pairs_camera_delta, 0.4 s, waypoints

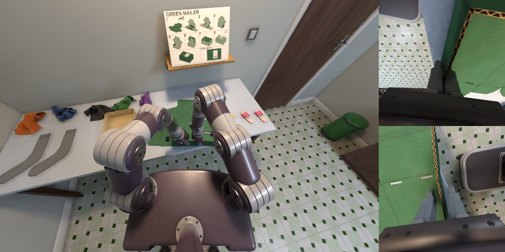R 76 113 886, 16 54 83, 0 84 -55, 26. L -14 120 892, 37 50 79, -1 -84 54, 7. Base. Head 0 57. Camera 1651, 0 -54 -84

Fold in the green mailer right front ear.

R: position x=+19 y=-20 z=-42 rotation rx=-4.4 ry=-0.2 rz=+13.5 | L: position x=+0 y=+0 z=+0 rotation rx=+0.0 ry=+0.0 rz=-0.1 grip=-7 | base forward=+0 left=+0 turn_left=+0.0 | head pan=+0.1 tilt=+0.0
